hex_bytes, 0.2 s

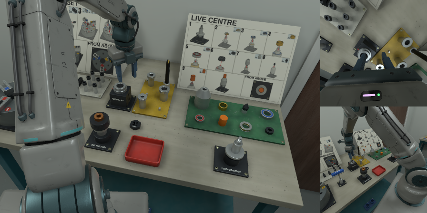R -101 524 719, 0 100 -1, 85 1 53, 47. Base. Camera 635, 3 68 73, 100 -4 0

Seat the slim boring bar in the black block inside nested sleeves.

86EA3A7FF800800800919800800800
